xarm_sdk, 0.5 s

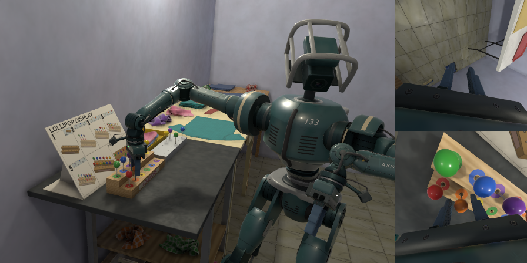R 416 -500 81, 0 0 -100, -35 -94 0, 40. L 409 217 182, 57 0 -82, 82 1 57, 28. Base. Camera 1122 424 659, -72 -62 -33, -67 74 7
right.set_servo_cartesian([415.9, -499.7, 80.7, -179.8, 0.3, -20.8])
right.set_gripper_position(310)
left.set_servo_cartesian([409.5, 216.6, 181.6, 145.1, 0.4, 90.3])
left.set_gripper_position(218)
base.move(0.0, 0.0, 0.0)

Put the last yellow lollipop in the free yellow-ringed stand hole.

right.set_servo_cartesian([415.3, -500.0, 96.8, -179.8, 0.3, -20.7])
left.set_servo_cartesian([409.4, 216.7, 181.7, 145.1, 0.3, 90.3])
